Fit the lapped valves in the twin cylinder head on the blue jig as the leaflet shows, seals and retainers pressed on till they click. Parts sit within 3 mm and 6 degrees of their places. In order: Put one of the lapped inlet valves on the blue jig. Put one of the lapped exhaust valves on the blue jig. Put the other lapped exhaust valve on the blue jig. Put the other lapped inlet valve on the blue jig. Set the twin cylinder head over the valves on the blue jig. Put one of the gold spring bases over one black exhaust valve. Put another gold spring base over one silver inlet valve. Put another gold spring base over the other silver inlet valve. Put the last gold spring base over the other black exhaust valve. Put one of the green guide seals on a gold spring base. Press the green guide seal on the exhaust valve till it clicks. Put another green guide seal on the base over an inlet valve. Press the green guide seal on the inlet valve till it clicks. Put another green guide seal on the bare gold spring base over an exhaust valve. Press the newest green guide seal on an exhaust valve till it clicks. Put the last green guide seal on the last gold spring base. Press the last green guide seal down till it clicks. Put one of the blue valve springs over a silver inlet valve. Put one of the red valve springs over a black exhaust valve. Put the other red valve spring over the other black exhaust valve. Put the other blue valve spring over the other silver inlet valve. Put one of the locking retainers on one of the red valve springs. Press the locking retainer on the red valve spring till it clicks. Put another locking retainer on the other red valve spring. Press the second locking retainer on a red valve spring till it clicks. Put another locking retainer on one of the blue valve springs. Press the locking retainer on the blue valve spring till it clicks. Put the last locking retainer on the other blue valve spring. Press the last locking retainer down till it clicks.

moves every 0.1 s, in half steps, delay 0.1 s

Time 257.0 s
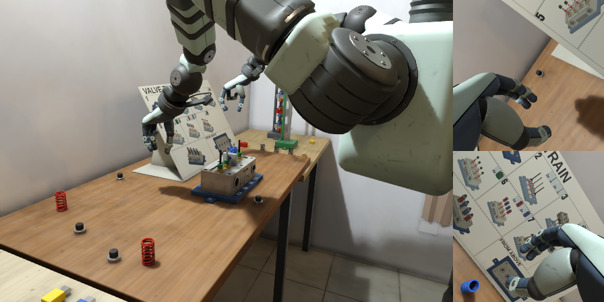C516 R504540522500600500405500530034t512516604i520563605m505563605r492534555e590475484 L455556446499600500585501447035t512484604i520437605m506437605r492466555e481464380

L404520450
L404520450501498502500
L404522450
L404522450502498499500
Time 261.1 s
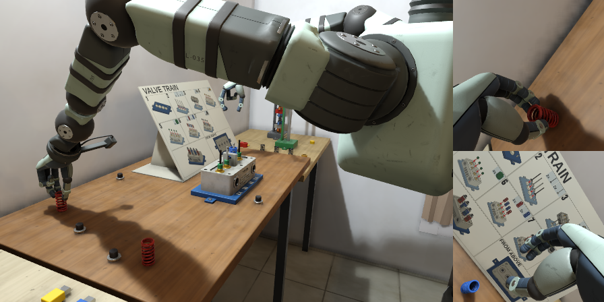C516 R504540522500600500405500530034t512516604i520563605m505563605r492534555e590475484 L405577422498600500586502449018t513476604i520446605m506446605r492466552e465486367

L504496500
L509480500e499496494
L518462505e503482492
L546452514
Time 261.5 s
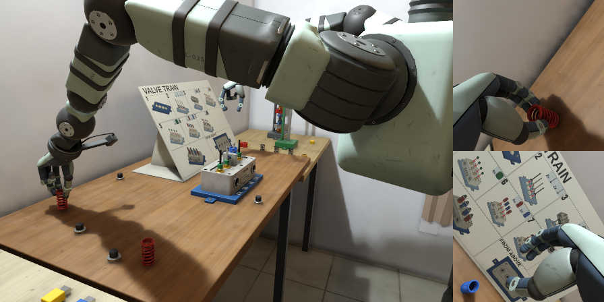C516 R504540522500600500405500530034t512516604i520563605m505563605r492534555e590475484 L406574423498600500586502449018t513476604i520446605m506446605r492466551e465485366

L576452522
L595452528
L599456531499500498500
L600460530
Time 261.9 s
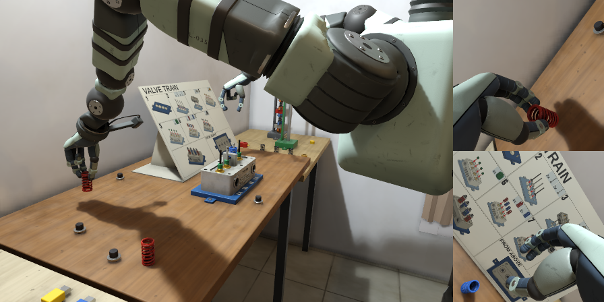C516 R504540522500600500405500530034t512516604i520563605m505563605r492534555e590475485 L422565428498600500586502449018t513476604i520446605m506446605r492466551e468475364

L600462530
L600464530
L601466532
L601466532
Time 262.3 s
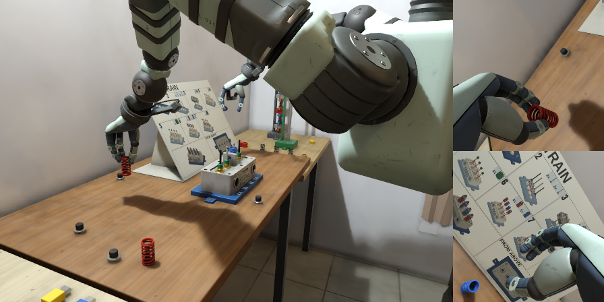C516 R504540522500600500405500530034t512516604i520563605m505563605r492534555e590475485 L443557435498600500586501449018t513476604i520446605m506446605r492466551e475466368

L600466530e538472539
L600468530e541474540
L600470530e548474546
L601470532e553474548
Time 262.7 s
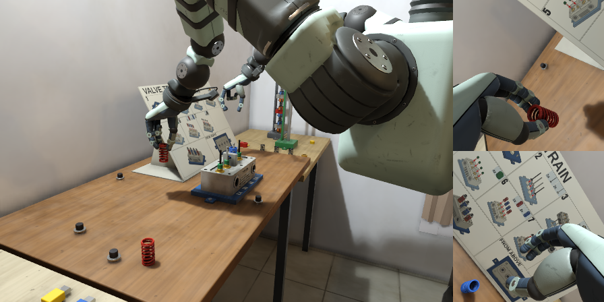C516 R504540522500600500405500530034t512516604i520563605m505563605r492534555e590475484 L464551442499600500586501449018t513476604i520446605m506446605r492466551e483458376

L601470532e557478546
L603474531e560482547
L598478529
L582490524
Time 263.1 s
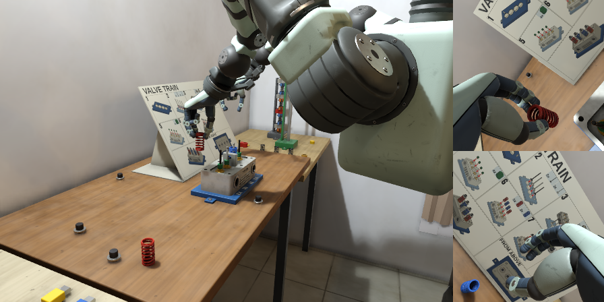C516 R504540522500600500405500530034t512516604i520563605m505563605r492534555e590475484 L488544450499600500586501449018t513476604i520446605m506446605r492466551e499452388

L559502517
L530506508
L509502500
hold
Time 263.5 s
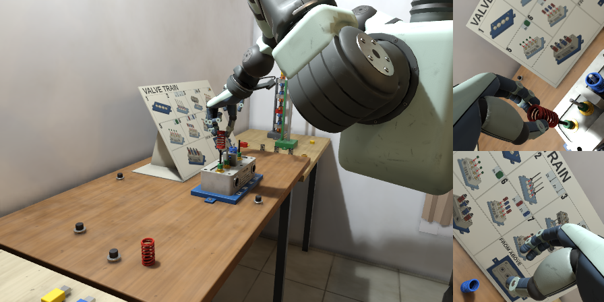C516 R504540522500600500405500530034t512516604i520563605m505563605r492534555e590475484 L497545452499600500586501449018t513476604i520446605m506446605r492466551e504452392

hold
hold
hold
hold
L498498496
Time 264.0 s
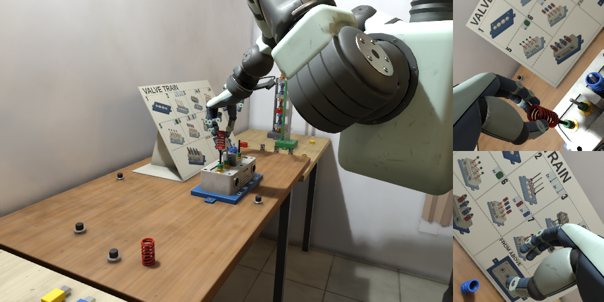C516 R504540522500600500405500530034t512516604i520563605m505563605r492534555e590475484 L496545452499600500586501449018t513476604i520446605m506446605r492466551e504452392

hold
hold
hold
L501502497
L500504496
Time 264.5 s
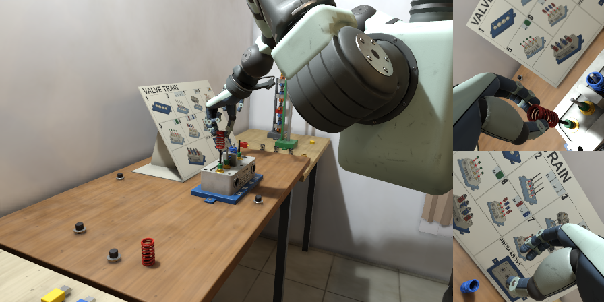C516 R504540522500600500405500530034t512516604i520563605m505563605r492534555e590475485 L496545452499600500586501449018t513476604i520446605m506446605r492466551e504452392

L500508496
L499514498
L499528498
L501540497
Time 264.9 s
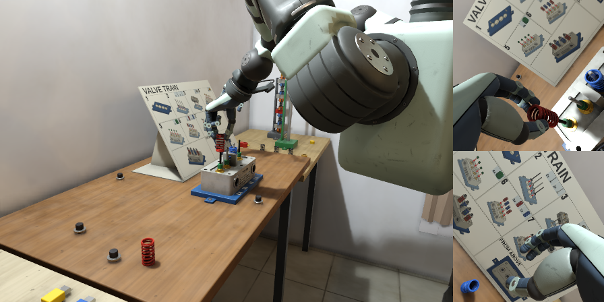C516 R504540522500600500405500530034t512516604i520563605m505563605r492534555e590475485 L496548452499600501586501449018t513476604i520446605m506446605r492466551e504453393

L501546497
L501544497
L501538497
L501532497
